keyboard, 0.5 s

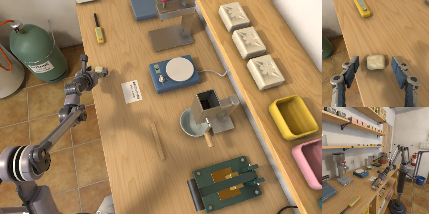R -282 833 541, 10 64 76, 99 0 -13, 66. Camera 867, 1 92 40, 100 -1 0

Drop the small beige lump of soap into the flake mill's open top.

> d1 f9 w2 x40
